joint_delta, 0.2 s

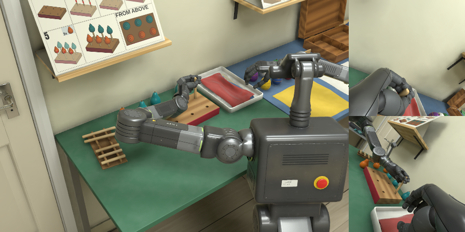R joints 112 34 -86 96 129 -36 -38, 542 55 128, 6 49 -87, 10 86 50, 26, tips 15 26 125, 21 67 126, 4 68 125, -12 68 122, -27 69 109. L joints -2 102 3 125 140 23 40, 567 279 132, 54 -84 -10, -84 -54 0, 0, tips 18 -51 119, 25 -52 125, 6 -44 119, -10 -41 57, -21 -41 52. Torso joints 108. Base. Camera -871 430 1083, 78 -2 -62, -3 -100 0

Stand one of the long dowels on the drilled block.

R500499500499500500500501t500500500i500501500m500500500r500500500l500500500 L490491505497490499500500t503478487i494520490m500504499r499499499l500500500 B500500500
